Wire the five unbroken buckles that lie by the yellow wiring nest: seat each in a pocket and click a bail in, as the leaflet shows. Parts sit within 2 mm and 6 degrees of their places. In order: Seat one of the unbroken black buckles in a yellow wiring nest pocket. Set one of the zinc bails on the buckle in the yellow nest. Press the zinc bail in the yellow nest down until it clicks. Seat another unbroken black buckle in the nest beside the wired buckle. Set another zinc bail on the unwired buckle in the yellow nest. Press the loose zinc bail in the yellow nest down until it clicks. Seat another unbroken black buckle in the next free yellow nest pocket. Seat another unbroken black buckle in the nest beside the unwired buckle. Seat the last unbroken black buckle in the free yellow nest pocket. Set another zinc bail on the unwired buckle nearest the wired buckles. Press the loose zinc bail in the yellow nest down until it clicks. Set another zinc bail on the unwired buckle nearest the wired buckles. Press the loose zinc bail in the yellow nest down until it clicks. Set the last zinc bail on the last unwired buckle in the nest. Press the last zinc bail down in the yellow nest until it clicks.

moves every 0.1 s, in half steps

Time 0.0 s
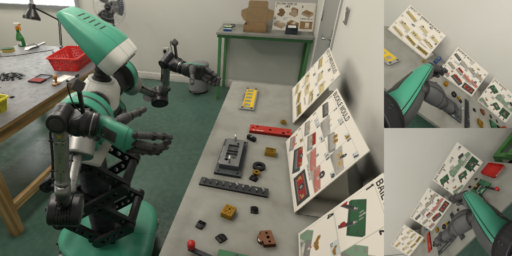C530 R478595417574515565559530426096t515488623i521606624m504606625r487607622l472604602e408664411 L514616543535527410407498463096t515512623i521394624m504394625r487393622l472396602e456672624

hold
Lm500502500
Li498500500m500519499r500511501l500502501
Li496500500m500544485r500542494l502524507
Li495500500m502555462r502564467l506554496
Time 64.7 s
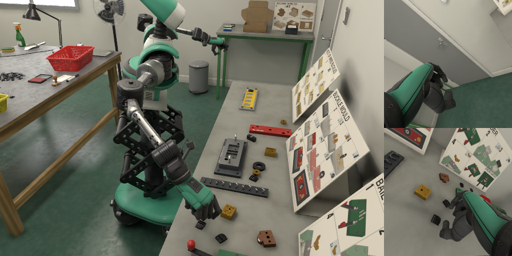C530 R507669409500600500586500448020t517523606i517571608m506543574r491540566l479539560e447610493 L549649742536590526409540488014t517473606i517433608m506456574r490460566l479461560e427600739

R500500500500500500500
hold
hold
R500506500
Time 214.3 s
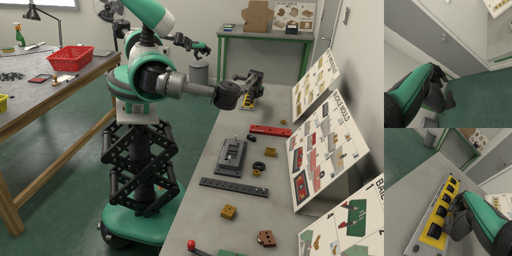C530 R581680620501600502529498596004t517533604i518561605m507543574r490540566l478539559e536625523 L520648718532590531412540475014t517473606i517433608m506456574r490460566l479461560e400599699

R499536497t501501501i500500501m500500498r500500499l501500499
R499526497t501502501i500499501m500500497r500500497l501500497
R498512499t501502501m500500497
R498498499m500500497r500500497
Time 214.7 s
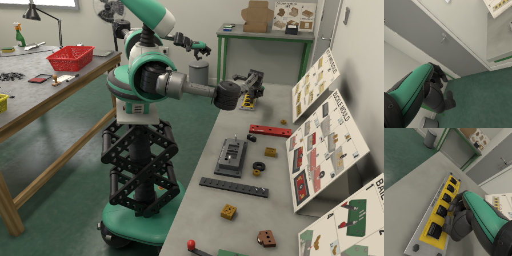C530 R581680620500600501529499596003t517534604i518560605m507543572r490540564l479539557e536624523 L520649719532590531412540475014t517473606i517433608m506456574r490460566l479461560e400600699

R498486499m500500497r500500497l500500498
R498474499
R497468501t500497501i500502501m500499503r500500502l500500502
R498476499500496500500m499500505r500499503
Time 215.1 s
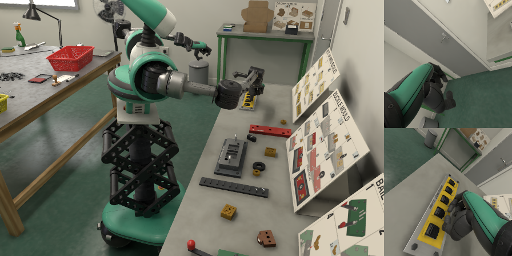C530 R581676620500600500529500596002t518535605i518560607m507543570r490540562l479539555e536623523 L520649719531590531412540475014t517473606i517433608m506456574r490460566l479461560e400600699

R501484498500494500500
Rr500500502l500500502
hold
hold
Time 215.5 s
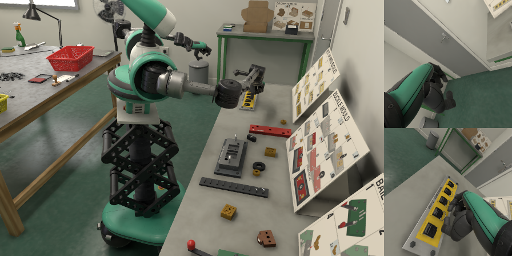C530 R581674620500600500526500597006t518532606i518562607m506543574r490540565l478539559e536622523 L520649719531590531412540475014t517473606i517433608m506456574r490460566l479461560e400599699

hold
R498496499t500501500
R498490499t500503499i500497499m500500498r500501499l501500499
R499480494502500497500t500501500i499500500m500501500r500500501l500500501
R500468486506500490500t500503499i500498499m500500499r500500499l500500499e499484468
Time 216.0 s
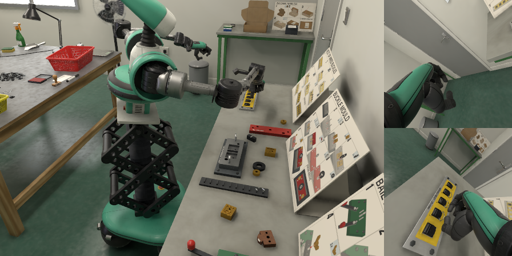C530 R581671619502600501526498596004t518534606i518561607m506543573r490540566l479539559e536621522 L520649719531590531412540475014t517473606i517433608m506456574r490460566l479461560e400599699

R501454469515500476500t500500501i500500501m500500502r500500501l500500501
R499442450523500465500t500501500i500498500m500500501r500501500
R499438428526500455500t500502499i500497499m500500498r500501498l501501498
R498442411526500452500t500499500i500499500m500501501r500500501l501500500
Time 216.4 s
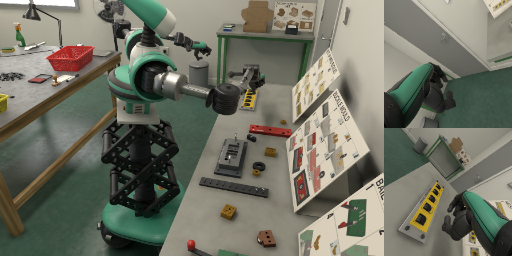C530 R582659608528595517523477594001t518535605i518559607m506543572r490541565l479540558e532619504 L520649719532590531412540475014t517473606i517433608m506456574r490460566l479461560e400600699

R499458397518500457500l500500501
R501476387508502465500i500501501e431490393
R505490377500504474500
R508498372494504480500
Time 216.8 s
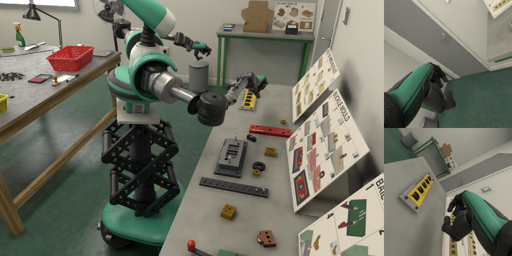C530 R583654585550584521517467593004t518534606i518560608m506544574r490540567l479539560e518617481 L520649719531590531412540475014t517473606i517433608m506456574r490460566l479461560e400599699

R508504370489504484500
R509506368489504484500
R505504367488506485500
R502504368488506490500
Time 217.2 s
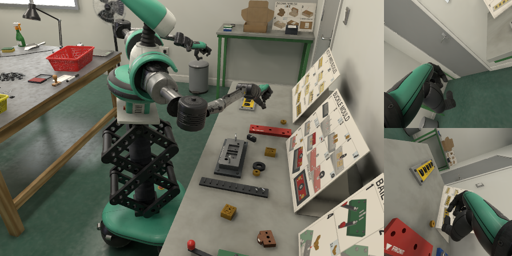C530 R584654558560579513517471594004t518534606i518560608m506544575r490540567l479539560e501614467 L520649719531590531412540475014t517473606i517433608m506456574r490460566l479461560e400599699

R493502370484506495500
R491502370481506500500
R487500373480506501500
R485500372480506501500
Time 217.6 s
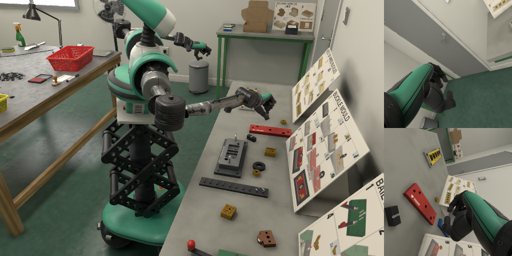C530 R582654531562579501521483596004t518534606i518560608m506544575r490540567l479539560e484609459 L520649719531590531412540475014t517473606i517433608m506456574r490460566l479461560e400599699

R483502370482508503500e427488484
R481502371481508504500e431496489
R478500372483506508500
R472498373484506514500
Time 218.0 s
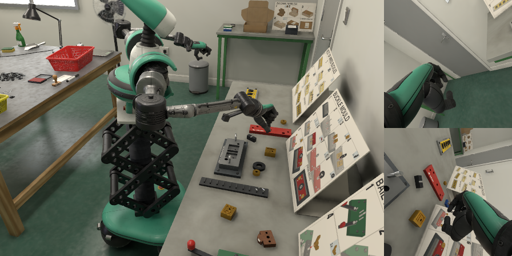C530 R577654504559580488525495597004t518534606i518560608m506544575r490540567l479539560e469607457 L520649719531590531412540475014t517473606i517433608m506456574r490460566l479461560e400600699

R469498375486506517500
R465500377489504521500
R463500376490504522500
R463500376490506522500
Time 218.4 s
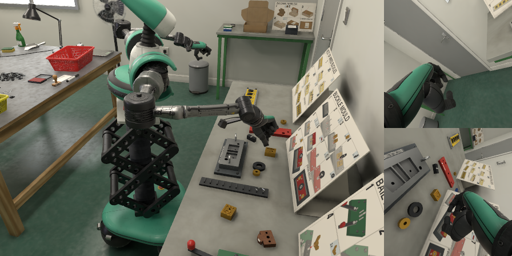C530 R569654478547586481528506596004t518534606i518560608m506544575r490540567l479539560e461606457 L520649719531590531412540475014t517473606i517433608m506456574r490460566l479461560e400600699

R466508383494506525500
R471520393498504529500
R479538408507502538500
R484554421514502545500
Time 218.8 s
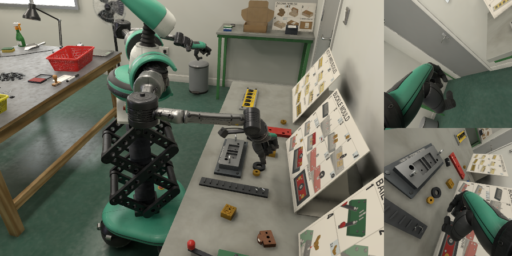C530 R562660457526595482528511595004t518534606i518560608m506544575r490540567l479539560e464606457 L520649719532590531412540475014t517473606i517433608m506456574r490460566l479461560e400600699

R488562433518502545500
R491560447518502542500
R493548462513502532500
R495530478508502522500
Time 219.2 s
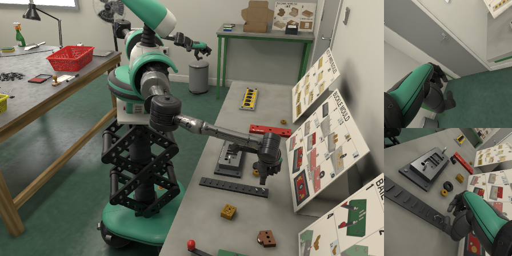C530 R560671447501600493527506596004t518534606i518560608m506544575r490540567l479539560e480609458 L521649719531590531411540475014t517473606i517433608m506456574r490460566l479461560e400600699

R498514489
hold
hold
hold
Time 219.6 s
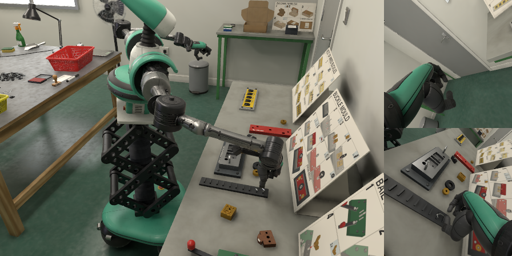C530 R559672447498600493527507596004t518534606i518560608m506544575r490540567l479539560e483610459 L520649719531590531412540475014t517473606i517433608m506456574r490460566l479461560e400600699

R502508501493500503500
R501516503486498503500
R502528504480496506500
R502536504477496506500
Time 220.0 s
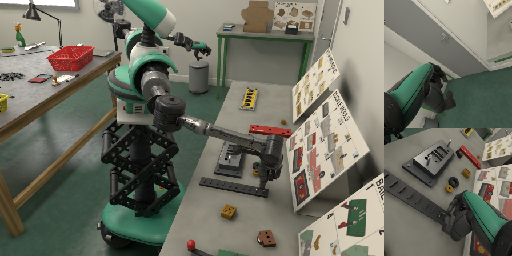C530 R560676447496598483525518595004t518534606i518560608m506544575r490540567l479539560e483610459 L520649719531590531412540475014t517473606i517433608m506456574r490460566l479461560e400600699

R502536504482498505500
R499528502
R500518500497500501500
R500510500
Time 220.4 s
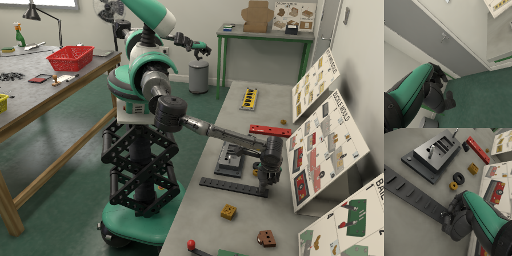C530 R560680447494597477524524594003t518534606i519559606m506544575r490540567l479539560e484610459 L520649719531590531412540475014t517473606i517433608m506456574r490460566l479461560e400600699

hold
Ri499503502
Ri499503503
hold
Rt500502500i499501503
R499498494508498498500t500505500i500498502
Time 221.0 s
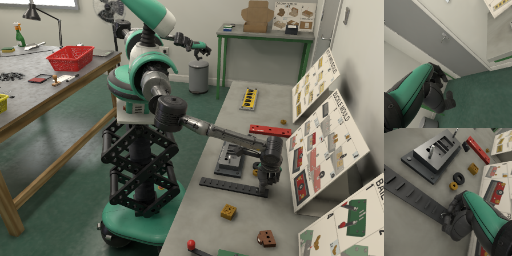C530 R560680447494597478524523594002t518534606i519558606m506544575r490540567l479539560e484610459 L520649719531590531412540475014t517473606i517433608m506456574r490460566l479461560e400600699

R499494494518496495500i500497502
R499496497523496494500i500496500
R500498504522496495500t500502500i501495500
R501498506514496497500i501495499
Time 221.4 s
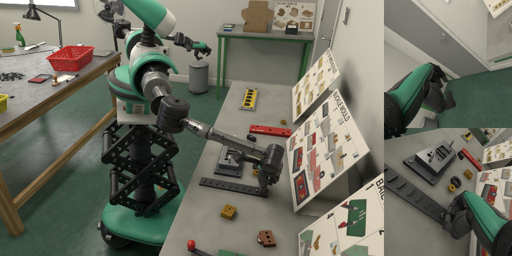C530 R560680448498600492522508597000t518539606i519554608m506544574r490540567l479539560e486611460 L520649719531590531412540475014t517473606i517433608m506456574r490460566l479461560e400600699

Rt500499500i500498500r500500499
Rt500502498i500497498m500500498r500500498l500500498
Rt500503498i500496498m500500497r500500497l501500497
Rm500500497r500500497
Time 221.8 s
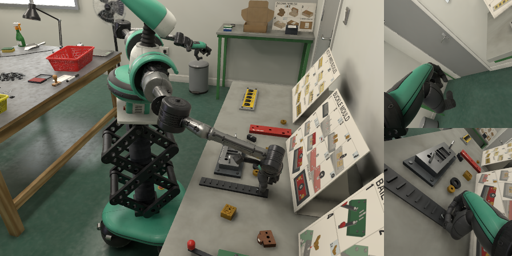C530 R560680448499600493521507597000t518539605i519551607m506544572r490540564l479539558e487612460 L520649719531590531412540475014t517473606i517433608m506456574r490460566l479461560e400600699

Rm500500497r500500497l501500497
Rm500500497r500500497
Rm500500497r500500497l500500498
R500498500t501503499m500500497r500500497l500500498
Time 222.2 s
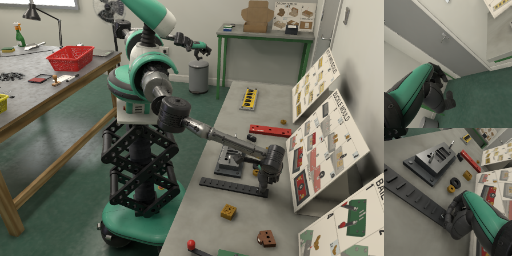C530 R560680448499600493521507597000t518539605i519551607m506544569r491540561l479539555e487611460 L520649719531590531412540475014t517473606i517433608m506456574r490460566l479461560e400600699

R498494499
R499486497m500500497r499501498l500501498
R499480494
R500478493
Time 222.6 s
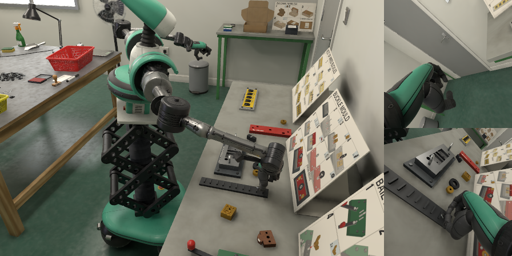C530 R560677447499600493521507597000t518540606i519551607m506544566r490541558l479540553e486611460 L520649719531590531412540475014t517473606i517433608m506456574r490460566l479461560e400600699

R501480491
R502486494t500503499m500500499r500501499l500501499
R499494497
hold
hold
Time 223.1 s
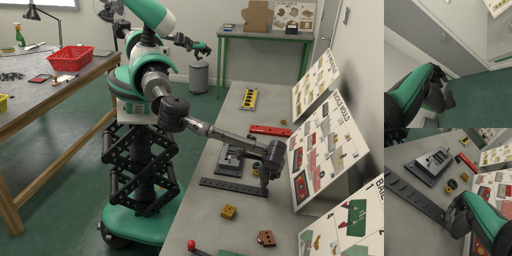C530 R560675446499600493521507597000t518540606i519551608m506544565r490542558l478541552e487611460 L520649719531590531412540475014t517473606i517433608m506456574r490460566l479461560e400600699

R500496500
R500490500
R502480504498502496500
R505468510497504491500
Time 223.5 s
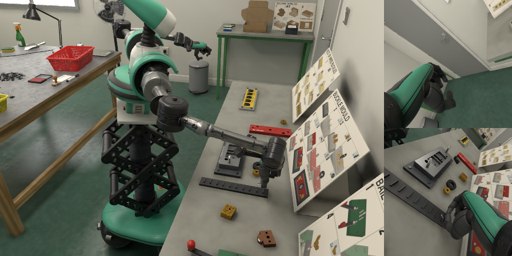C530 R560672447500600492522508597000t518540606i519551608m506544565r490542558l478541552e486610460 L521649719531590531411540475014t517473606i517433608m506456574r490460566l479461560e400600699

R510452525491506477500
R516440541485510464500e414484483
R523434560484516451500
R531436577487522446500
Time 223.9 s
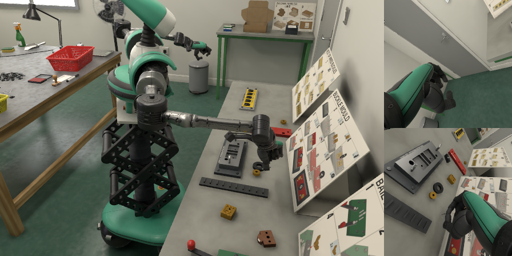C530 R565662454521596483531510595000t517540606i519551607m506544565r490542558l478541552e470607457 L520649719531590531412540475014t517473606i517433608m506456574r490460566l479461560e400599699

R540454590496524450500
R550470599507526457500
R558488606518526464500
R560498610525526469500
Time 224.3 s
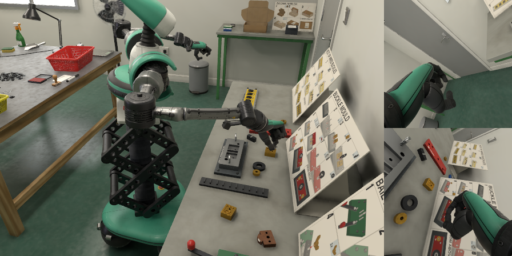C530 R577654476547585479551493586000t517540606i519551607m506544565r490542558l478541552e461606457 L520649719531590531412540475014t517473606i517433608m506456574r490460566l479461560e400599699

R557502603526524471500
R553502596523522475500
R544502588523520479500t501503499i501497499r500501500
R533504581524516485500e535510501
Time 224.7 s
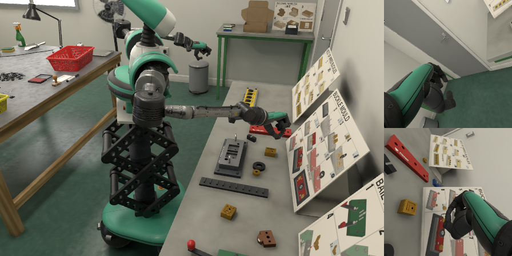C530 R587654495558580484561471574000t518540606i520550607m506544565r490542557l478541552e468605457 L520649719531590531412540475014t517473606i517433608m506456574r490460566l479461560e400599699

R526504574522512488500e535528501
R524502570521512490500t500504498i500497498
R521498578524516492500
R515502588528518494500
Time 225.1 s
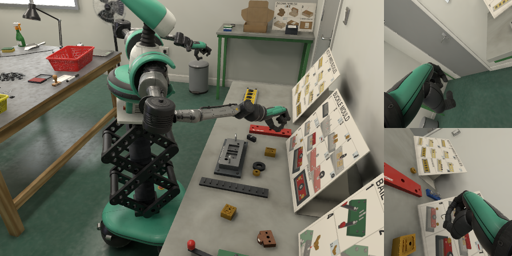C530 R592655511561579491565456561000t517540606i519550607m506544565r490542558l478541552e475610457 L520649719531590531412540475014t517473606i517433608m506456574r490460566l479461560e400599699

R516498601532518494500
R516498612537520495500
R514496623540522497500
R508496629542524501500
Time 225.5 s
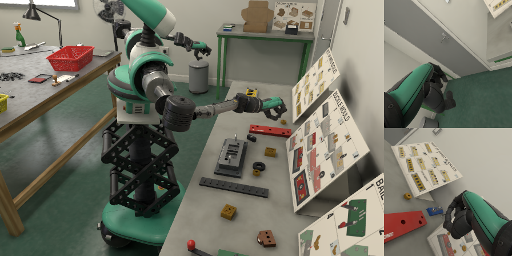C530 R595654535563578502571441538000t517540606i519550607m506544565r490542558l478541552e490611461 L520649719531590531412540475014t517473606i517433608m506456574r490460566l479461560e400599699

R499498628542524505500
R488498626538524510500e604492564
R478498626534526517500e603492576
R470498624531526522500e598490584
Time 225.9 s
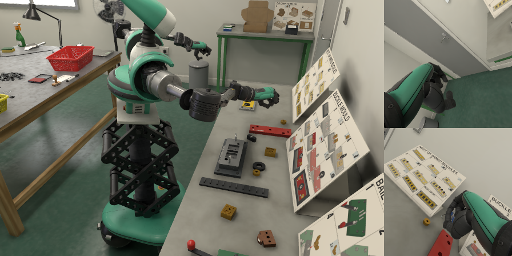C530 R592654562557581513581442508000t517540606i519550607m506544565r490542558l478541552e511610474 L520649719531590531412540475014t517473606i517433608m506456574r490460566l479461560e400600699

R466500623529526526500e592494597
R464498622529526526500e582500605
R465504618524526530500e572502613
R470518606515524531500e560506614
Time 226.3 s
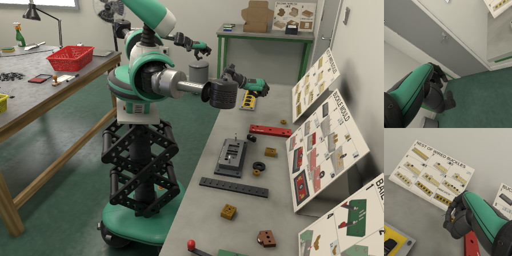C530 R585655586543588519590459483000t517541606i519550607m506544565r490542558l478541552e529610495 L520649719531590531412540475014t517473606i517433608m506456574r490460566l479461560e400599699

R475532594506522535500e547510611
R481548581497520538500e534516605
R486560567490516541500e523520601
R490562556487514539500e514520592
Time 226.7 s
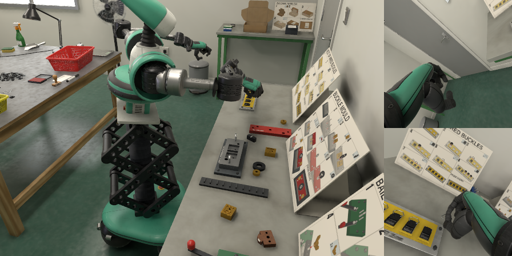C530 R580666602520597512594484471000t517541606i520550607m506544564r490542558l478541552e536613517 L520649719531590531412540475014t517473606i517433608m506456574r490460566l479461560e400600699

R492554545488512533500
R495538530491508521500
R496522517495504511500
hold
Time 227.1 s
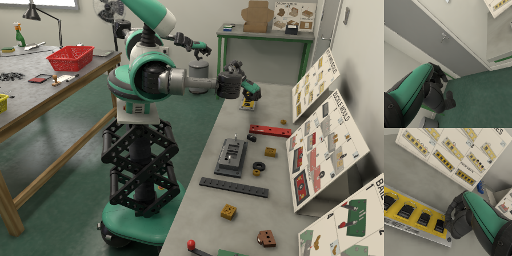C530 R579674608507600505594495466000t517541606i520550607m506544564r490542558l478541552e537616529 L520649719531590531412540475014t517473606i517433608m506456574r490460566l479461560e400600699

hold
R498498499500500500500
hold
hold
R503504499502506504500
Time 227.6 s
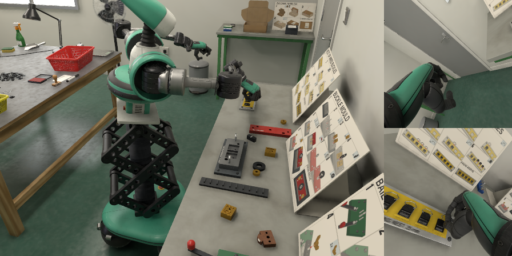C530 R579673608507600505594495466000t517541606i520550607m506544564r490542558l478541552e537616530 L520649719531590531412540475014t517473606i517433608m506456574r490460566l479461560e400600699

R503510499506512509500
R503518499510516511500
R503522499509518513500
R503520499506514509500
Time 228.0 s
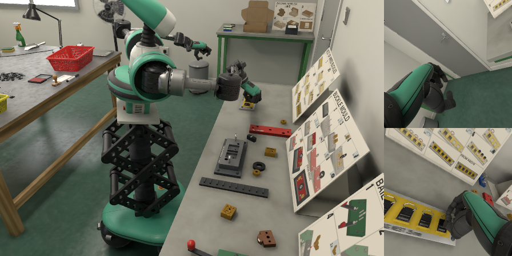C530 R579677608500599510590504457000t517541606i520550607m506544564r490542558l478541552e537619531 L520649719531590531412540475014t517473606i517433608m506456574r490460566l479461560e400600699

R500514500504506505500
R500508500
R500506500
hold
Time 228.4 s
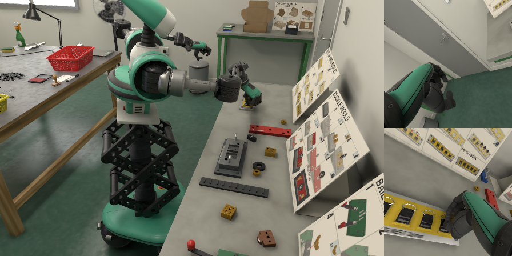C530 R579679608499599512589507454000t517541606i520550607m506544564r490542558l478541552e537620531 L520649719531590531412540475014t517473606i517433608m506456574r490460566l479461560e400599699

hold
hold
Rt500502499i500498499
R501498498t500500501i500499500
Rt500499500i500501500
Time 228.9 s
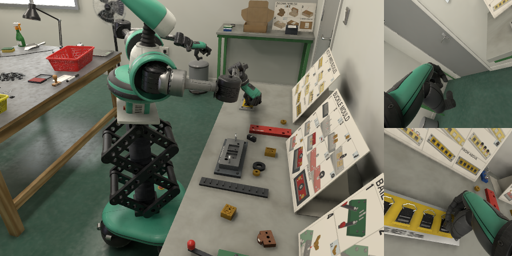C530 R579679608499599512589507454000t517541606i519550607m506544564r490542558l478541552e537620531 L520649719531590531412540475014t517473606i517433608m506456574r490460566l479461560e400600699

Rt500498500i500502500
Rt500497500i500503500
Rt500496500i499503500
Rt500498500i499504500
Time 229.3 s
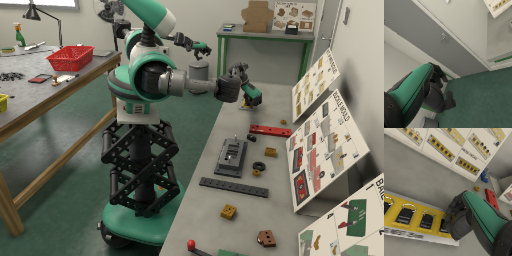C530 R579679608499599512589507454000t517538606i519552607m506544564r490542558l478541552e537620531 L520649719531590531412540475014t517473606i517433608m506456574r490460566l479461560e400600699

Ri499504500m500500501r500500501l500500501
Rm500499505r500498503l500500503
Ri500502501m500500504r500498504l501498505
Rm500500503r500498504l500499503
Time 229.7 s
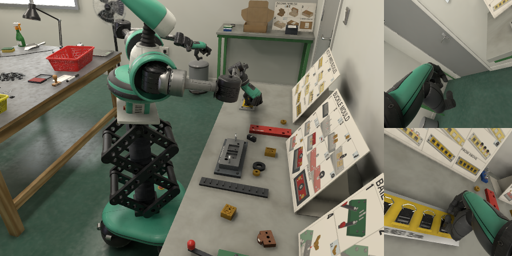C530 R579679608499599512589507454000t517537606i519557607m506543568r490541560l478541555e537620531 L520649719531590531412540475014t517473606i517433608m506456574r490460566l479461560e400600699

R500498500m500500502r500498503
R501496498m500500502r500500502l500500502
R501494498m500500502r500500502
R500492500m500500502r500500502
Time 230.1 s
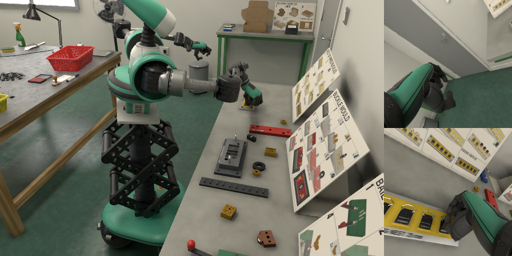C530 R580679608499599512589507454000t517537606i519557608m506543570r490540564l478540558e537620531 L520649719531590531412540475014t517473606i517433608m506456574r490460566l479461560e400600699

R500490500m500500502r500500502l500500501
R499488502498492499500m500500502
R499486502499476497500m500500502r500501501e502484482
R499488502499456494500m500500502l501499501e502482463
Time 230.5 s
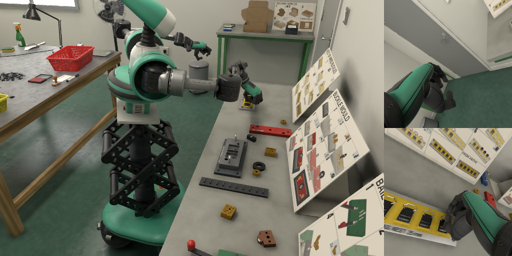C530 R579676608499599511592506461000t517537606i519557608m506543573r490540566l478540558e537619530 L520649719531590531412540475014t517473606i517433608m506456574r490460566l479461560e400599699

R498490499497434493500e500484445
R497494501495420492500e496490440
R497494501497416491500
R497496501497414491500
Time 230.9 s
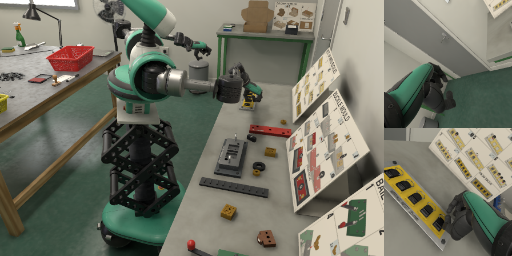C530 R579675608499600507599500512000t517537606i519557608m506543574r490540566l479539559e536616518 L520649719531590531412540475014t517473606i517433608m506456574r490460566l479461560e400599699

R497498501495412492500e490492449
R497496501496412495500
R497496501496414495500
R499496502498414496500
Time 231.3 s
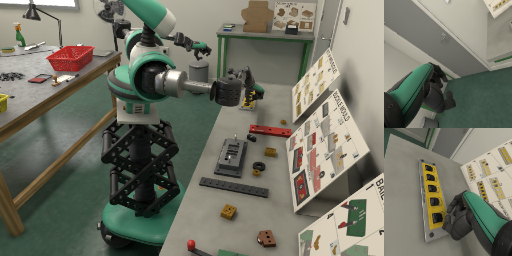C530 R578675608499600503574499567000t517537606i519557608m506543574r490540566l479539559e535615510 L520649719531590531412540475014t517473606i517433608m506456574r490460566l479461560e400600699

R499496502497416498500
R499496502497428498500
R499496502498446499500e502506511
R499498502500468500500
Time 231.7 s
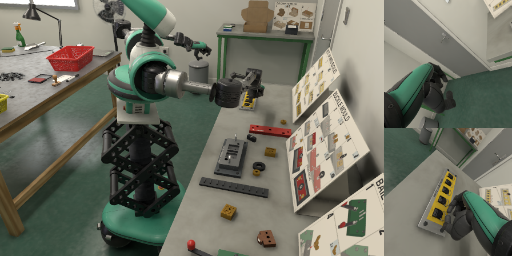C530 R578674608500600500532500595000t517537606i519557608m506543574r490540566l479539559e535616511 L520649719531590531412540475014t517473606i517433608m506456574r490460566l479461560e400599699

R499496502502486501500
hold
R500500500500500500500
R501500498
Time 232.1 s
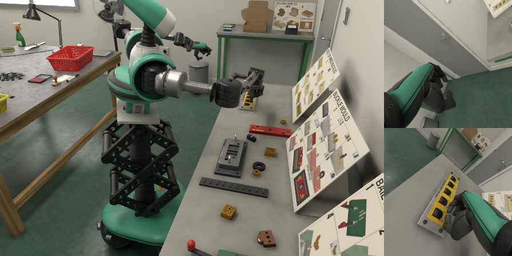C530 R578674609500600500526500597000t517537606i519557608m506543574r490540566l479539559e535616511 L520649719531590531412540475014t517473606i517433608m506456574r490460566l479461560e400599699

R500502500500498500500t500495500i499505500
R500506500
R498512499500498500500
R498514499
